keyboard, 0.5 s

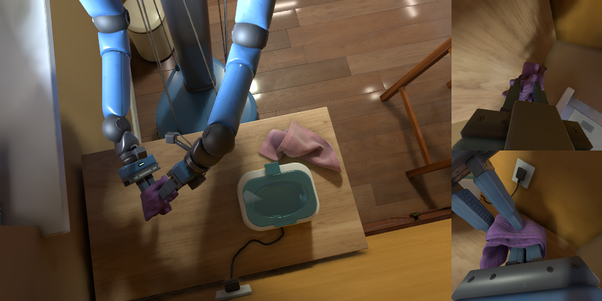R -193 872 63, 46 26 -85, -65 -55 -52, 8. L -157 852 90, -62 64 -46, -47 -77 -44, 28. Base. Camera 1151, 0 97 23, 100 0 0

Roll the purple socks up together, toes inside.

R> x7 L> d18 r9 w6 i3 e2 l1 z56
